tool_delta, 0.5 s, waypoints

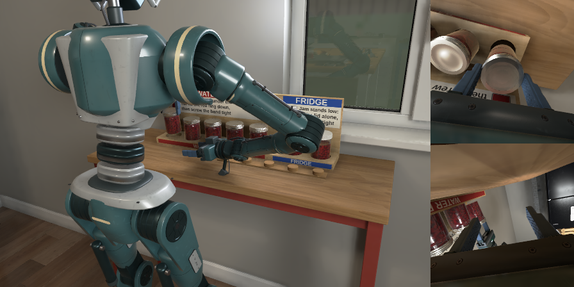R -102 473 1185, -79 18 58, -59 0 -81, 82. L -211 394 1438, 6 99 10, -89 1 46, 70. Base. Camera 531, -2 36 93, 100 5 0

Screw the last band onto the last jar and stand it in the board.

R500500500500500500500 L503500505500500500491 B500500500
